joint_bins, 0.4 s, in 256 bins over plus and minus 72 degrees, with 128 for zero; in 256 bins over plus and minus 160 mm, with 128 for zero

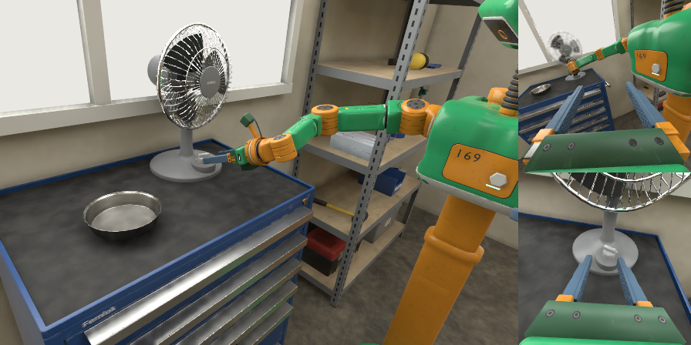R joints 66 63 -74 76 16 -93 -81, 406 -551 181, 10 -90 -42, -99 -11 1, 47. L joints 55 56 -43 83 -25 92 -83, 317 99 307, -31 -95 -7, -94 32 -11, 80. Torso joints 841. Camera 929 50 538, -69 -58 -44, -68 73 10

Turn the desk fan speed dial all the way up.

131 128 129 154 127 118 123 151 128 128 128 128 128 128 128 255 128
